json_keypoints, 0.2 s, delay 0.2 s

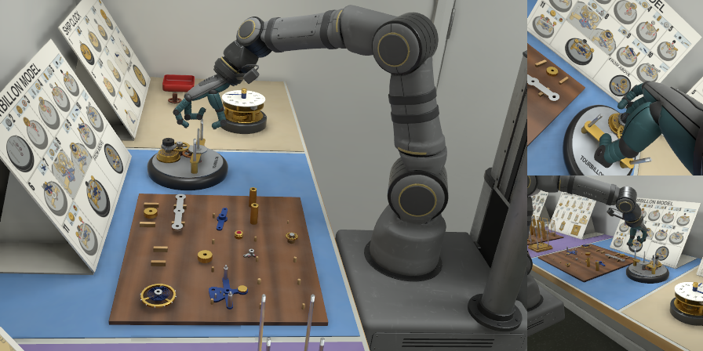R 461 -189 971, 0 17 -99, 100 -2 0, 29, tips 13 10 91, 13 68 91, 5 36 62. Base. Camera 426 936 1477, -8 -88 -47, -100 6 6
{"arm": {"points": [460.4, -209.5, 1089.1, 436.3, -188.7, 970.8, 485.5, -189.6, 970.9], "thumb": [13.0, 10.5, 90.9], "index": [12.9, 68.3, 91.4], "middle": [5.3, 36.3, 61.6]}, "base": [0.0, 0.0, 0.000]}

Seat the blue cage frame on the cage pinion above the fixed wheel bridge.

{"arm": {"points": [432.2, -82.1, 1093.1, 421.3, -52.4, 974.8, 462.7, -79.2, 974.5], "thumb": [13.1, 10.6, 90.9], "index": [12.9, 67.8, 91.4], "middle": [5.3, 36.3, 62.1]}, "base": [-0.1, -0.1, 0.000]}
